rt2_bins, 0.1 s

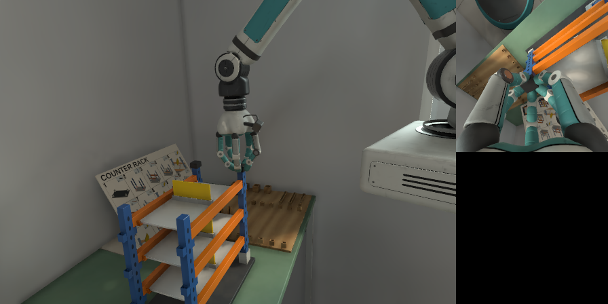R 496 166 1127, -3 0 -100, 94 35 -3, 17, tips 0 -21 147, 16 -5 145, 9 11 144, -8 11 145, -20 -6 146. Base. Camera -13 699 1368, 69 -67 -26, -71 -71 -5

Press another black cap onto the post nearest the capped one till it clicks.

0 128 128 126 128 128 128 252 128 128 128 128 128 128 128 128 128 128 128 128 128 128 128 128 128 128
